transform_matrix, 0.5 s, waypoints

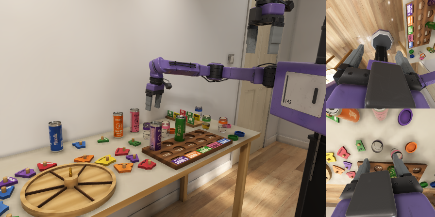R 632 -409 177, 9 -8 -99, -74 -67 -1, 68. L 411 102 475, 0 0 -100, 0 -100 0, 94. Base. Camera 872 734 466, -24 -94 -25, -97 24 4
right matrix: 0.667 -0.740 0.088 0.632 -0.737 -0.672 -0.075 -0.409 0.115 -0.015 -0.993 0.177; gripper: 0.068
left matrix: 1.000 0.001 0.000 0.411 0.001 -1.000 -0.001 0.102 0.000 0.001 -1.000 0.475; gripper: 0.094
base: 0.000 0.000 0.000

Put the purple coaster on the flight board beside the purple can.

right matrix: 0.772 -0.613 0.168 0.619 -0.601 -0.790 -0.125 -0.541 0.209 -0.005 -0.978 0.157
left matrix: 1.000 0.002 0.001 0.411 0.002 -1.000 0.000 0.102 0.001 0.000 -1.000 0.476
base: 0.000 0.000 0.001
